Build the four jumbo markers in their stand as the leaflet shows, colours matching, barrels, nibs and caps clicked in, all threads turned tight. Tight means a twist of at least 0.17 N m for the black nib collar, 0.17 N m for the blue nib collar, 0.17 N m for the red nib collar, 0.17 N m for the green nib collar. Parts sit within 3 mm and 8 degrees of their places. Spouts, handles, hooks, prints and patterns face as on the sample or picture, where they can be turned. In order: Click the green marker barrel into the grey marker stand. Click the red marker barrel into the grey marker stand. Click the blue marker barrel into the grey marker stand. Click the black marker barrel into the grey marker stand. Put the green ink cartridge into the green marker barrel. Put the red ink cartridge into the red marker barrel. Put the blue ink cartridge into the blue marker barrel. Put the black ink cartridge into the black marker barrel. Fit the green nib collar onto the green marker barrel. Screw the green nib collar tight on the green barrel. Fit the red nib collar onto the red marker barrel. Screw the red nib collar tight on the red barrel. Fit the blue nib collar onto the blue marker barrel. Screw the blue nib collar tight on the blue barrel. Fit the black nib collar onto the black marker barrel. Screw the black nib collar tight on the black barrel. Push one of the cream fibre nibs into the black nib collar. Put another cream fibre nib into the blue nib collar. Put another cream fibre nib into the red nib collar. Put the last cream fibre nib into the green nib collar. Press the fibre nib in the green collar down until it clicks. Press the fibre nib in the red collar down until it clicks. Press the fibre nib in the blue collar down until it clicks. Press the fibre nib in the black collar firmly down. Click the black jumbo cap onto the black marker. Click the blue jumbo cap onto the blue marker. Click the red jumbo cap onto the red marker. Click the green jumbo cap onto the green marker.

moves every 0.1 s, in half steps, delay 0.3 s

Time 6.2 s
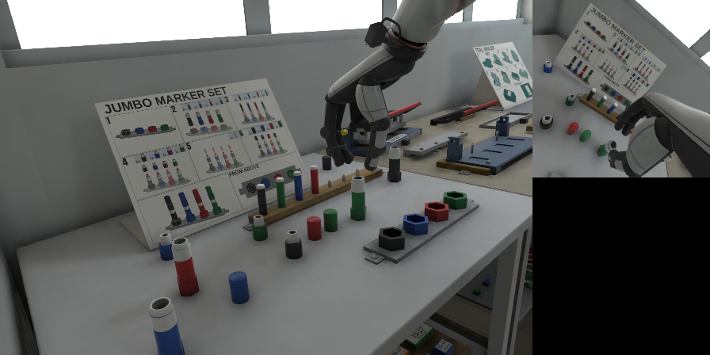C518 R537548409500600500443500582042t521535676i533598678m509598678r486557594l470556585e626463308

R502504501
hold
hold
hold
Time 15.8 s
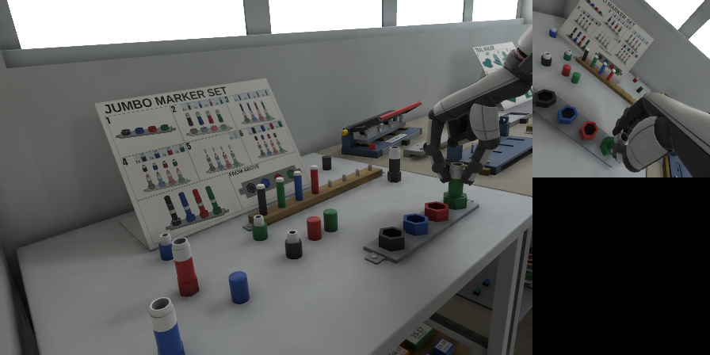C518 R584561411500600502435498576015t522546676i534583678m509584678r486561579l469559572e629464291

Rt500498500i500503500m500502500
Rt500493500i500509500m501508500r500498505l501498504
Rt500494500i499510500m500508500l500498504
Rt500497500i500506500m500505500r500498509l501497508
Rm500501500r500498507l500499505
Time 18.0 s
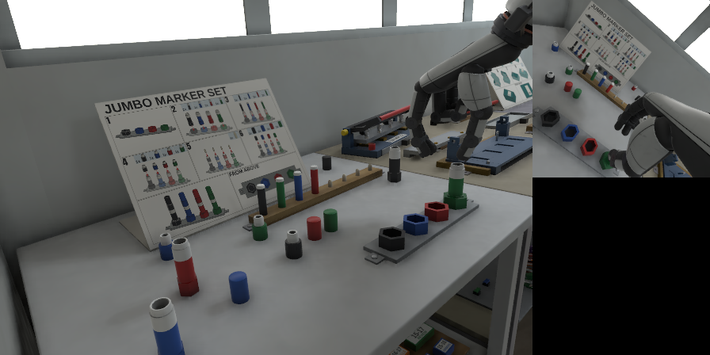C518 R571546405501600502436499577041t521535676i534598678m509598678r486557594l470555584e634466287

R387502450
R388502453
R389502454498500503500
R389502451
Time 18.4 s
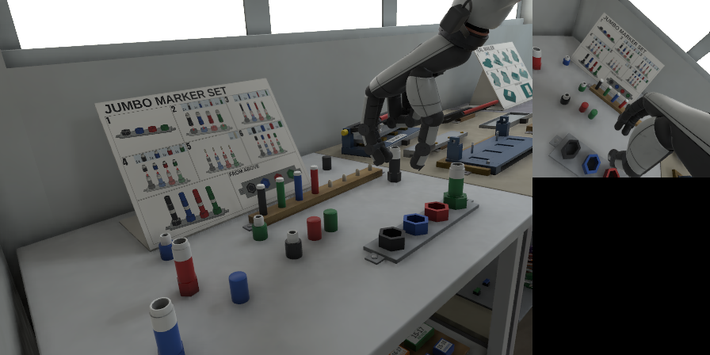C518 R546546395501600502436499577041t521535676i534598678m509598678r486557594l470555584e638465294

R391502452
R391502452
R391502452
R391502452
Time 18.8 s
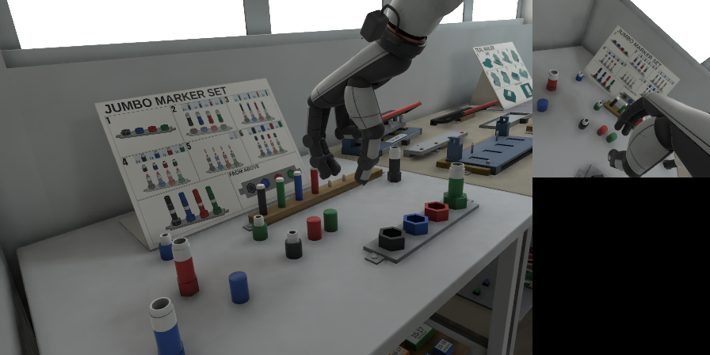C518 R522546384501600502436499577041t522535676i534598678m509598678r486557594l470555584e631463305

R391502452
R392502454
R389504454
R395506456499500502500
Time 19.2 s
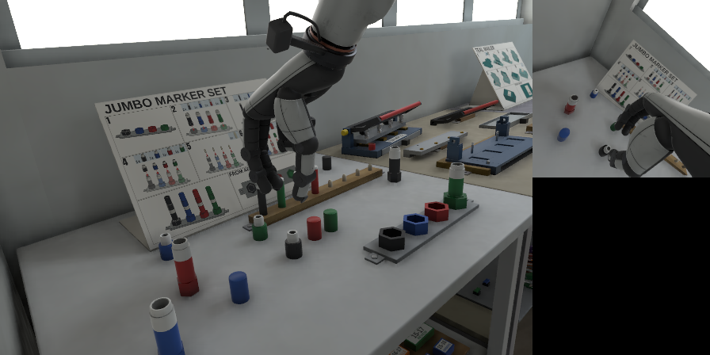C518 R497546374501600502436499577041t521535676i534598678m509598678r486557594l470555584e616464312

R407506460
R423508467
R448510479
R473512490
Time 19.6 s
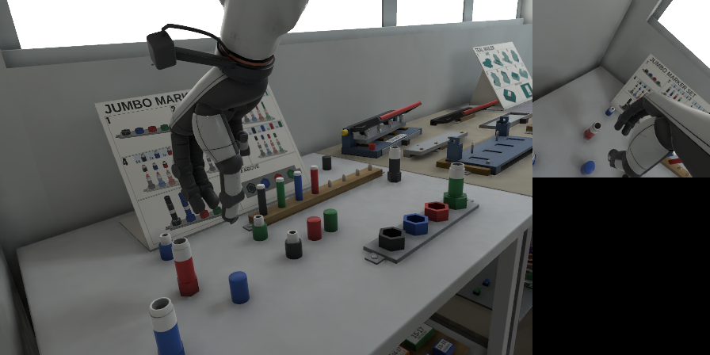C518 R473548364501600501436500577041t522535676i534598678m509598678r486557594l470555584e597468316

R491506496
hold
hold
hold
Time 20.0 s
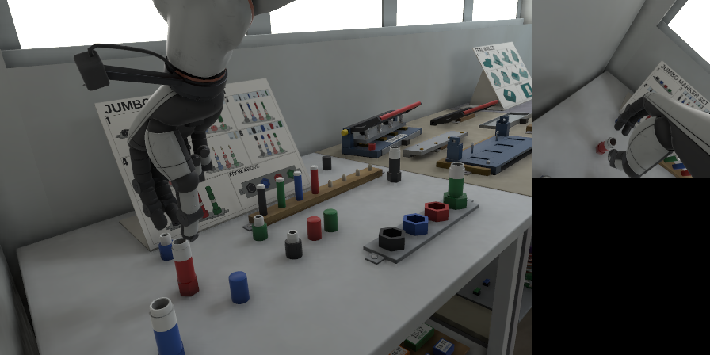C518 R465550361501600501436500577041t522535676i534598678m509598678r486557594l470555584e590471316

R502510501
R502524501
R504542501
R504552501
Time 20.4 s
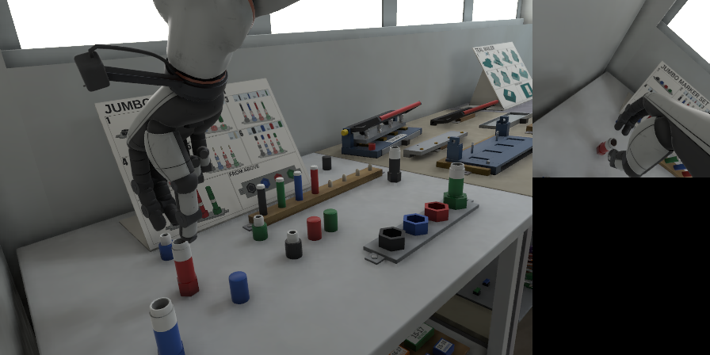C518 R465550361500600501436499577041t522535676i534598678m509598678r486557594l470555584e590471316

R503546500
R503528500
R503510500
hold
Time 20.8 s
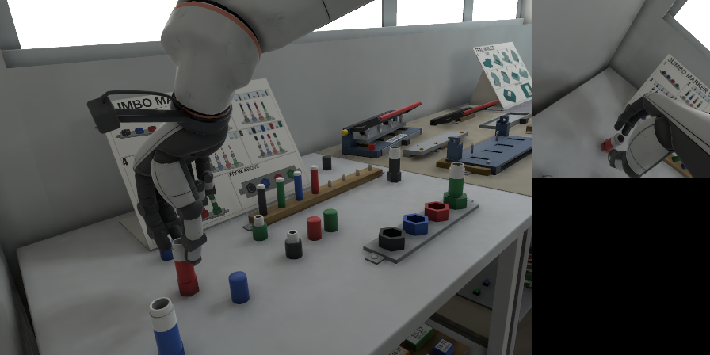C518 R465561361500600501436500577041t522535676i534598678m509598678r486557594l470555584e588472317

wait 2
Rt500505500i500496500m500495500
hold
Ri500496500m500495500
Rt500503500i500496500m500495500
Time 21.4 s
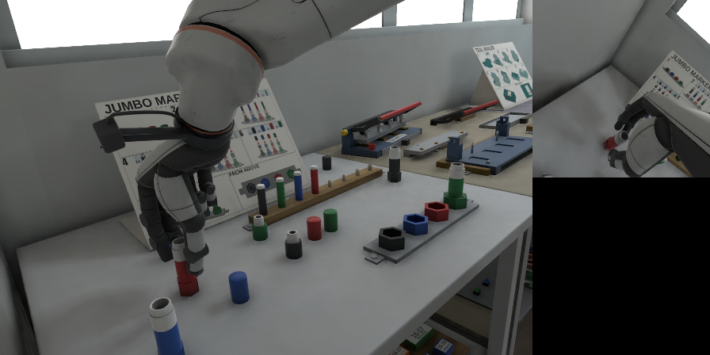C518 R465563361500600501436499577041t522535676i534598678m509598678r486557594l470555584e588472317

Rt500503500i500496500m500495500
Rt500503500i500496500m500495500
Rt500503500i500496500m500495500
Rt499503500i500496500m500495500
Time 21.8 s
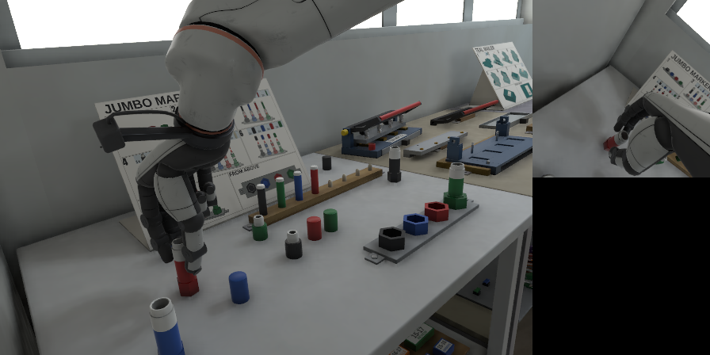C518 R465563361500600501436499577030t522540676i534593678m509592678r486557594l470555584e588472317

Rt499504500i500496500m500494500
Rt500504500i500496500m500494499
Rt500499500i500496500m500500499
Ri500495500
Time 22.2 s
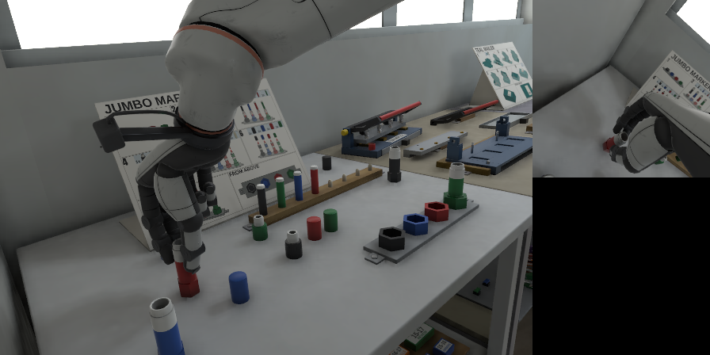C518 R465563361500600501436499577020t521544676i534587678m509584678r486557594l470555584e588472317

Rt500509498i499498499m499495498
Rt502523494i498493497m499488496r500501497l500501497
Rt503529491i498490496m499486495r500500496l501500496
Ri498489496r500500496l501501496
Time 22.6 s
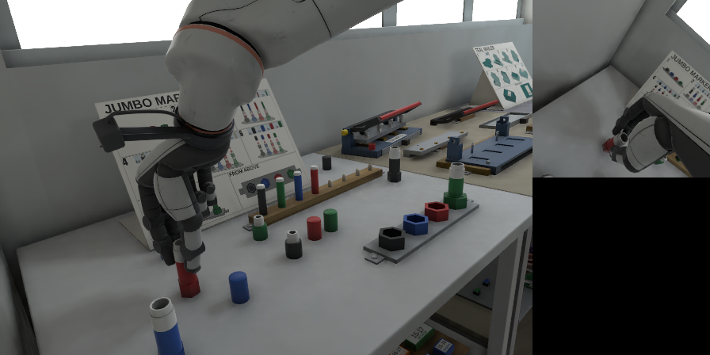C518 R465563361500600501436499577019t521543677i534582678m509584678r486557594l470555584e588472317

Ri498488496m499486494r500500496l501501496
Rr500500496
Rr500501496l500501497
Rr500501496l500501497
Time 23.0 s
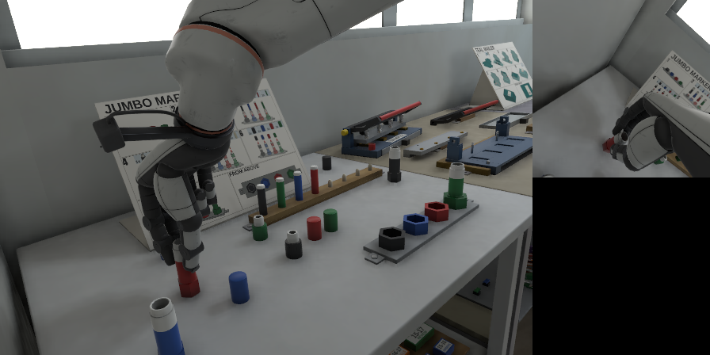C518 R465563361500600501436499577014t521547676i534583678m508582678r486557589l470556580e588472317

hold
R501494498r499501496l500501497
R501484498
R506466502499498502500
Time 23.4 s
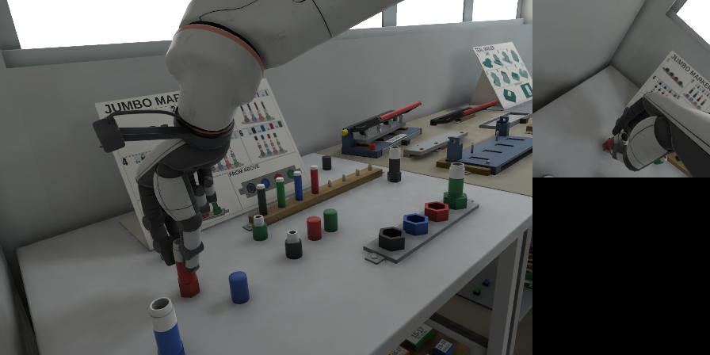C518 R465563361500600501436499577014t521547677i534583678m508582678r486558585l470558576e588472317

R514448505r500502498l500501499
R535438514500496500500t502528490m500485493
R562436524500494500500t502526491m500486494r500502499l500500499
R586444535500494500500t502527490i497488495m500485493
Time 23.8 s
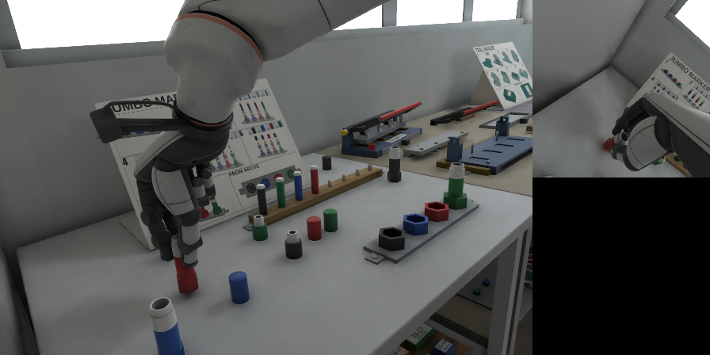C518 R465559361500600501435499576014t521547676i534583678m508582678r486558581l469559573e589471316

R603458540498492499500r499501499
R610474543498490499500t503531489i497486495m499483492
R612484544498490499500t503534487i497484494m498482491
R613488546500490497500t504536486m498481490
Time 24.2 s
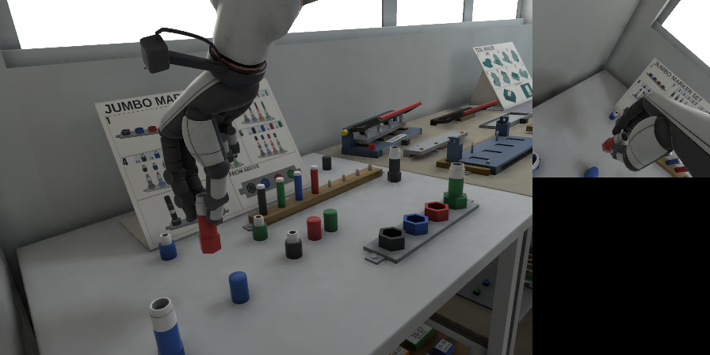C518 R480546367499600501432499573014t521547676i534583677m509582678r486561580l469559572e607465314

R613490546501488498500
R613490546501488498500i496484494
R612490544500490497500
R613490546500488497500
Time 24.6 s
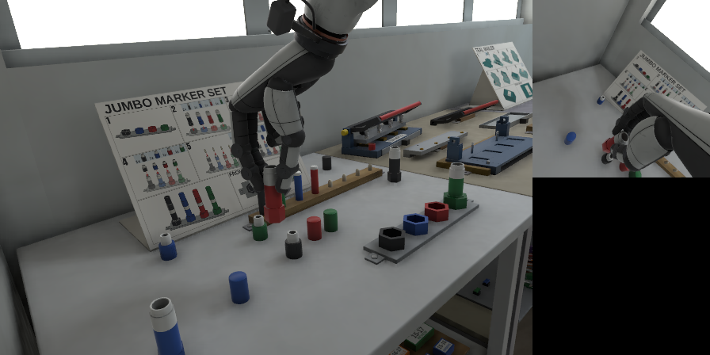C518 R505542377499600501426499567013t522547676i534583677m508582678r485561579l469559572e625463308

R615490547500488497500
R615490547500490497500
R613492546500490497500
R610494543500490497500
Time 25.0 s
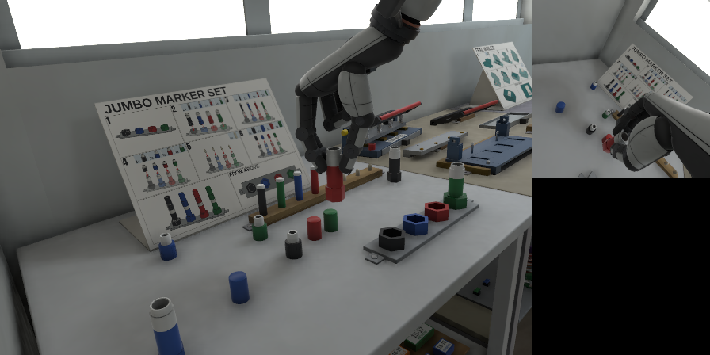C518 R529541387499600501420499560013t522547676i533583678m508581678r485561579l469559572e635464299

R606496542500492497500
R595500540498494496500
R577502533498496496500
R555504524t502535486
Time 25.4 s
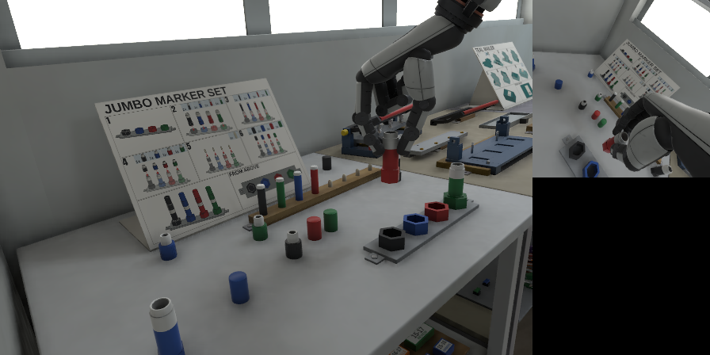C518 R554539396498600501416498554013t522547676i533583678m508581678r485561579l469559572e634465292

R535508514
R518508506500498497500
Rt502532488i497485494m500482491
Rt501525492i498488496m500485493r500501499
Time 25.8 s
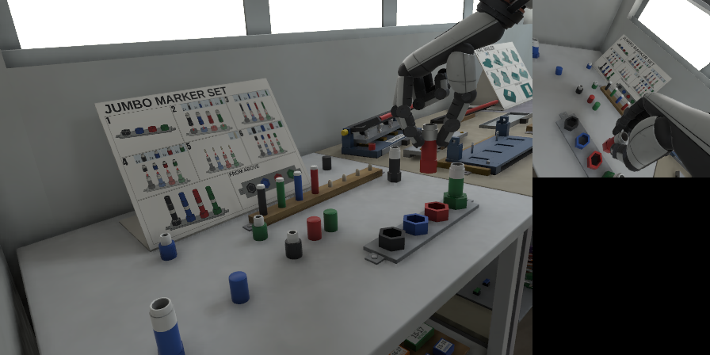C518 R569540402499600501414499551013t521547676i533583678m508581678r485561579l469559572e631464292

R500500500m499486493
Ri498489496r500501500
hold
R500500500
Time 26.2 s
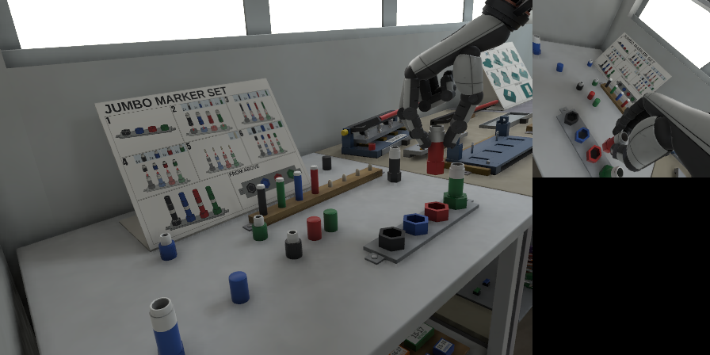C518 R571540403500600501414500551014t521546677i533583678m509582678r485561579l469559572e631464292

R501512498500502500500
R502528497
R503548490501502498500
R506564485503504500500
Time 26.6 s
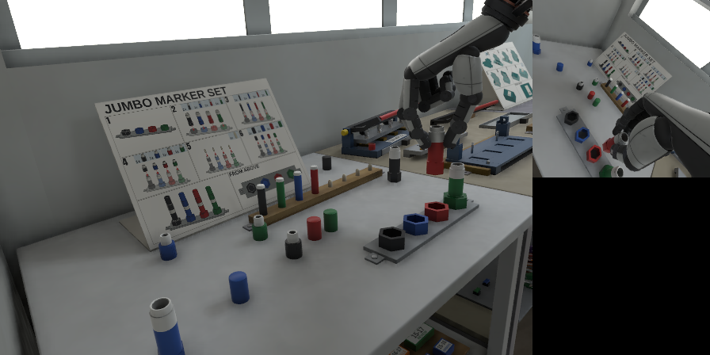C518 R570541403500600501414500551014t521546677i533583677m508581678r486561579l469559572e631464292

R504556488t502527491i498488496m500485493
R504538495t502531489i498487495m500483492
R501526498t502535487i497485495m499482491
R501518498t502529490i497488496m499484492
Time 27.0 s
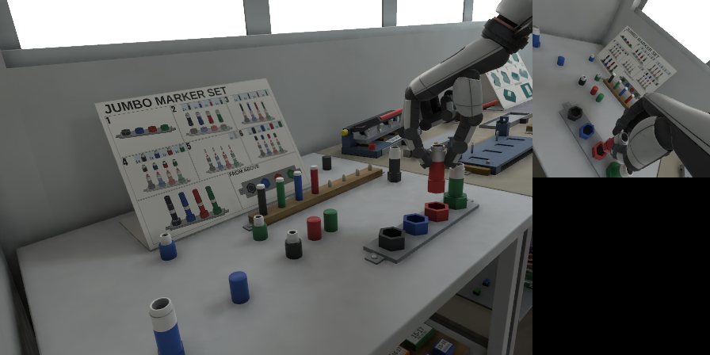C518 R571551401501600501415500553014t521546677i533583677m508581678r486562579l469559572e631464291

R501510498
Rt501526491i498489496m500485493
Rt501529490i498487495m499484492
Rt502532488i497485494m499482491
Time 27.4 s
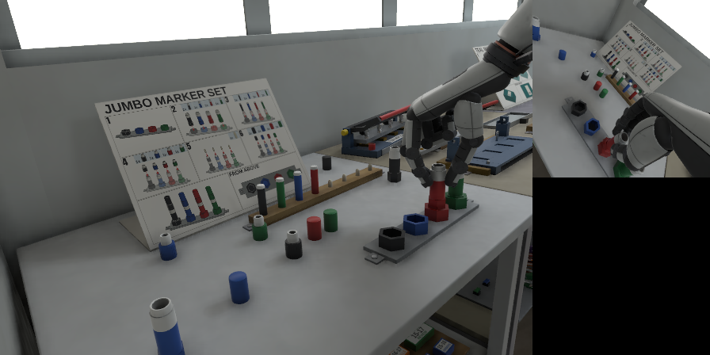C518 R571558401500600502415499553014t521547677i533583678m508582678r486562579l469559572e631464292

Rt503536486i497484494m499480490
R502510501
R503518500
R501524498
R501524498
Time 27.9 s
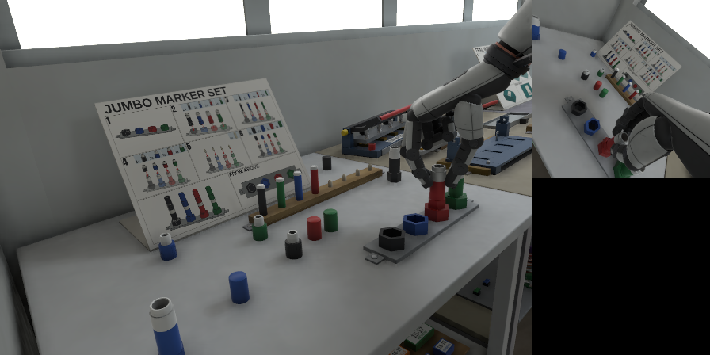C518 R571558401500600502415499553013t521547677i534582677m509581678r486562579l469559572e631464292

R502528497
R502534497t504536485m499482491
R502534497
R504540498
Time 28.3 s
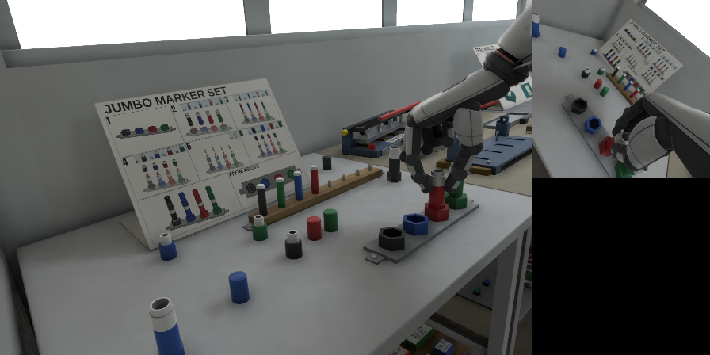C518 R571561400500600502415499553013t521547676i534582677m509581678r486562579l469559572e631464293

R504540498
hold
hold
R501526498
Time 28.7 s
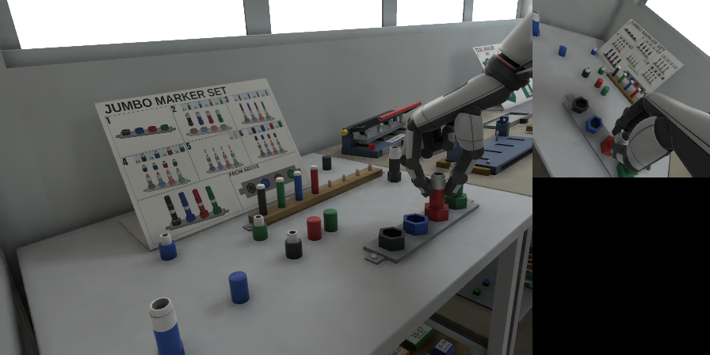C518 R571562400499600503415498553013t521547676i534582677m509581677r486562579l469559572e631464293

R501514498
R501506498
R500500500
R500498500
hold
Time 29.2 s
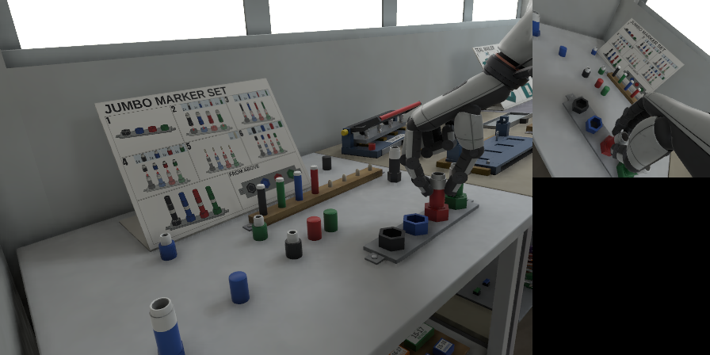C518 R571561400500600502415499553013t521547676i534582677m509581677r486562579l469559572e631464293

Rt504534488i496486495m499483493
Rt503527491i497490496m499487494r500500499
Rt502520494i498492497m500490496
Rt501507498i500497499m500496498
Rt500500499i501500500m500500499r500500501
Rt500499500i500501500m500501500
Rt500499500i500502500m500502500
Rt500499500i500502500m500502500
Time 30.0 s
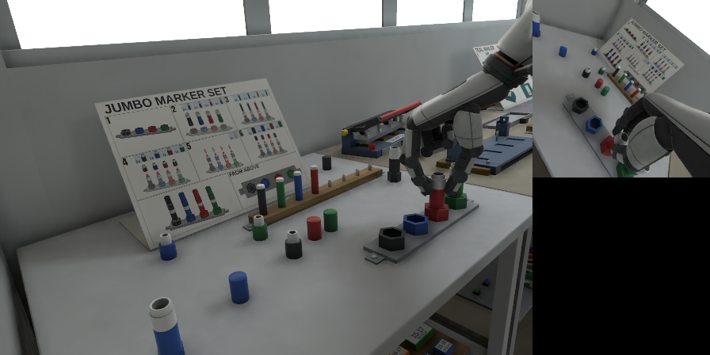C518 R571561400500600502415499553015t521546676i534583678m509582678r486561579l469559572e631464293

Rt500496500i500506500m500508500r500499502l500499502
Rt500494500i500508500m500512500r500497505
Rt500496500i499507500m500508500r500499504l501498507
Rt500499500r500498508l501499504
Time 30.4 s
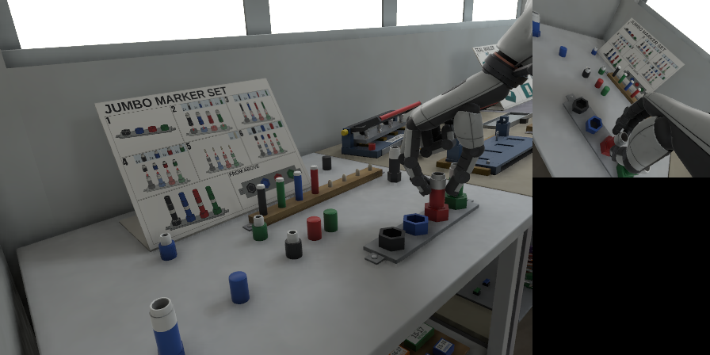C518 R571561400500600502415499553022t521542676i535586678m508586678r486561580l468559573e631464293

Rm500499500l502497505
Rr500499507l501498504
Rr500500503l501498504
Rr500500503l500500503
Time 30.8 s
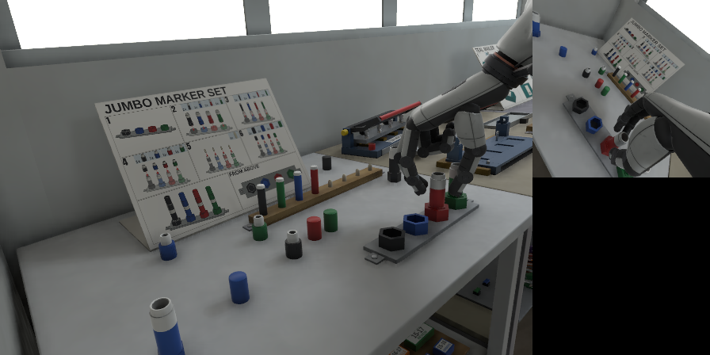C518 R571561400500600502415499553033t521539676i534593678m508594678r486558589l469556579e631464293

hold
R503498500t500497500i500504500m501504500l500501502
R503488500t500496500i500505500m501505500
R500474500
R500456500
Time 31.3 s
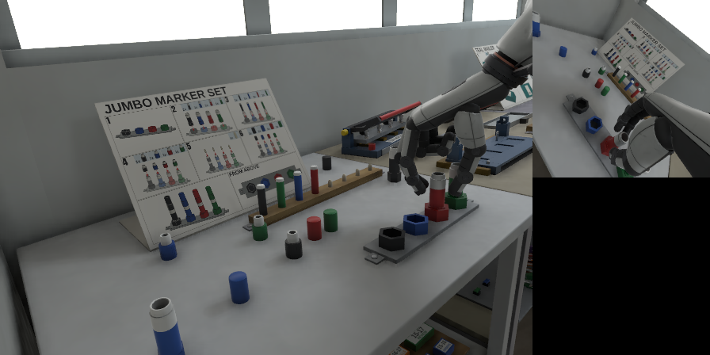C518 R571561400500600502415499553033t521539676i534593678m508593677r486557594l470555583e631464293

R497444498
R474446481
R445460461500502500500
R422478444
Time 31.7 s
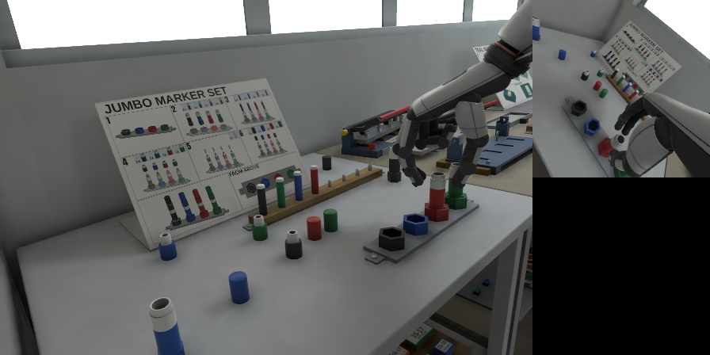C518 R571554400500600502415499553042t521535676i534598678m509598678r486557594l469555585e632465290

R409488434500502500500
R405496430500504500500
R403498429499504502500
R403500429
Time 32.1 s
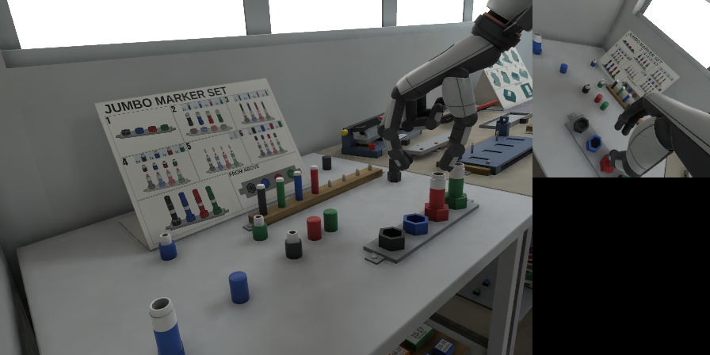C518 R558547391501600502416500554042t521535676i534598678m509598678r486557594l469555585e638466288

R405502430499502502500
R403502429499504502500
R403502429499504504500
R405502430499504504500
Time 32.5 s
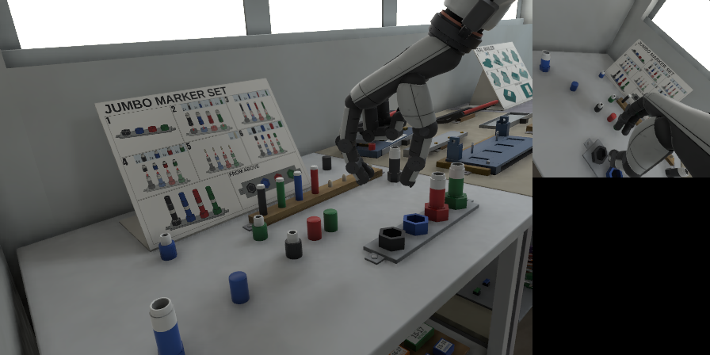C518 R539546378502600502417500556042t521535676i534598678m509598678r486557594l469555585e642466292

R406502429498504503500
R403502429498504503500
R405502430498504503500
R403502429499504502500
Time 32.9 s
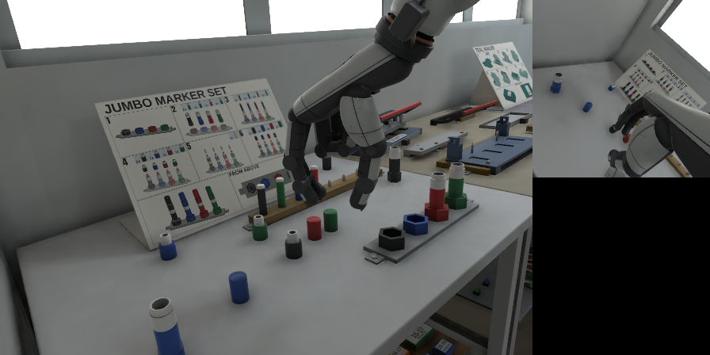C518 R514546360501600502420500560042t521535676i534598678m509598678r486557594l469555585e635463304

R405502430499504502500
R406504432
R409504434498502503500
R417506440
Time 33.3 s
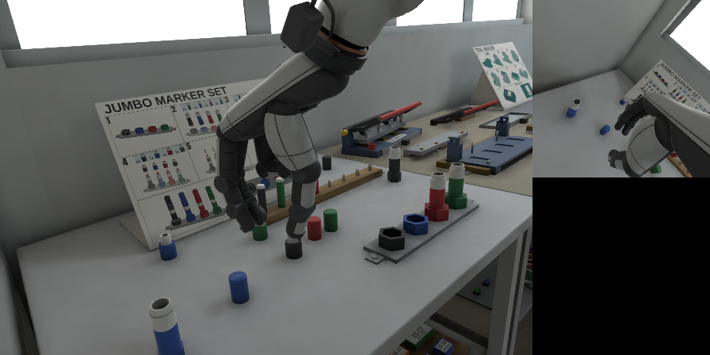C518 R492547345501600502422500562042t521535676i534598678m509598678r486557594l469555585e618463309

R433510452
R457512467
R478510483
R492504494
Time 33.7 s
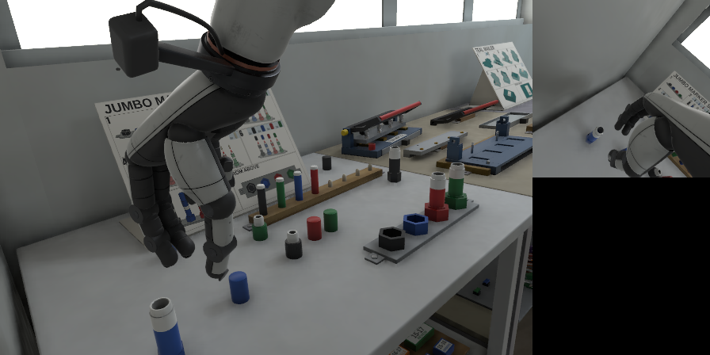C518 R473548331501600501423500564042t521535676i534598678m509598678r486557594l469555585e601466309

R500500500499502502500
hold
hold
hold
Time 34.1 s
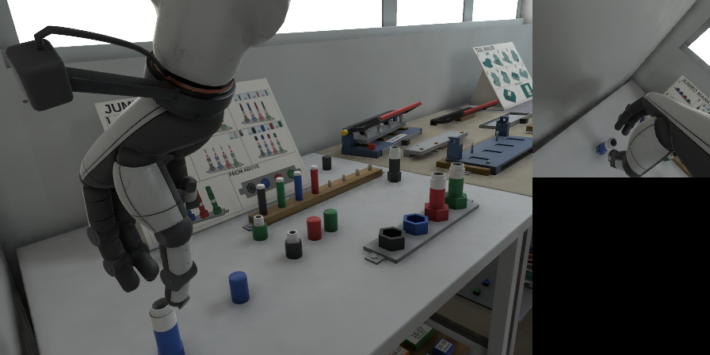C518 R468550327500600501423500564042t521535676i534598678m509598678r486557594l469555585e598467308

hold
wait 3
R502510501
R502526501
R502542501
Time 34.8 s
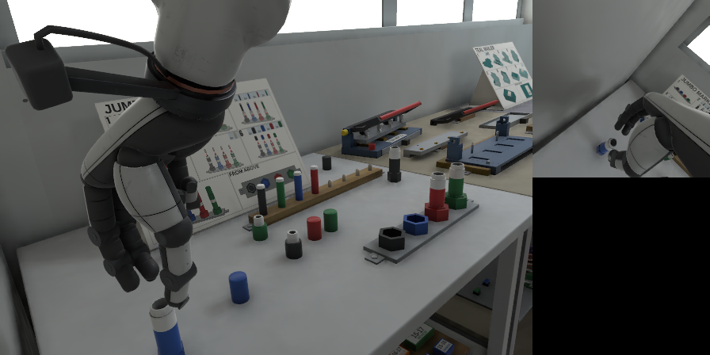C518 R468550327500600500423500564042t521535676i534598678m509598678r486557594l469555585e598467308

R503548500
R504544501
R503530500
hold
